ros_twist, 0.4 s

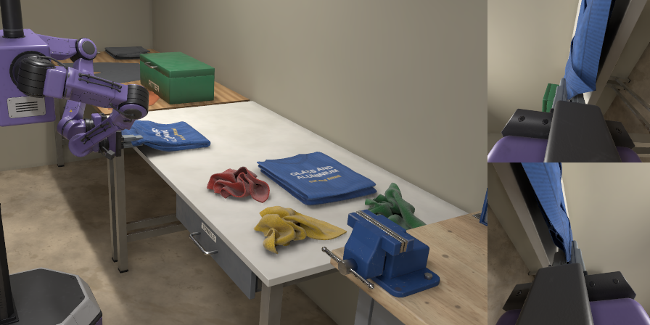R 438 -50 851, 100 -1 -5, 5 1 100, 11. L 439 142 852, 100 -2 -5, -5 0 -100, 10. Base. Camera -180 -1900 1546, 47 80 -37, 87 -48 5

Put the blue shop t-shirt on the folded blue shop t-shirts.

right_twist: {linear: {x: 0.032, y: 0.000, z: 0.091}, angular: {x: 0.01, y: 0.14, z: 0.00}}
right_gripper: {position: 0.006}
left_twist: {linear: {x: 0.032, y: -0.001, z: 0.091}, angular: {x: -0.01, y: 0.15, z: 0.01}}
left_gripper: {position: 0.006}
cmd_vel: {linear: {x: 0.000, y: 0.000}, angular: {z: 0.000}}
